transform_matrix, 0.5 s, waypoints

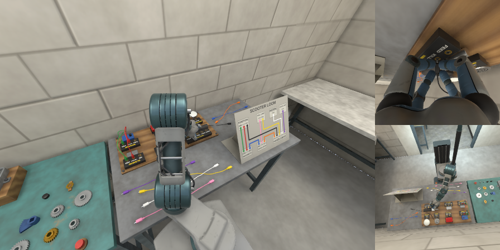R 561 -202 914, 37 -48 -80, 91 -1 42, 20, tips 0 -20 156, 17 0 156, 0 19 156, -20 0 157. Base. Head -28 42. Camera 14 124 1554, 65 -34 -67, -46 -89 0
matrix: 0.210 0.907 0.365 0.561 0.879 -0.012 -0.477 -0.202 -0.428 0.421 -0.799 0.914; gripper: 0.020; thumb: 0.000 -0.020 0.156; index: 0.017 0.000 0.156; middle: 0.000 0.019 0.156; ring: -0.020 0.000 0.157
base: 0.000 0.000 0.000
head: -0.483 0.740

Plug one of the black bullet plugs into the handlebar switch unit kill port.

matrix: 0.210 0.907 0.365 0.555 0.879 -0.011 -0.476 -0.193 -0.428 0.421 -0.800 0.914; gripper: 0.018; thumb: 0.000 -0.019 0.156; middle: 0.000 0.017 0.155; ring: -0.018 0.000 0.155
base: 0.000 0.000 0.001
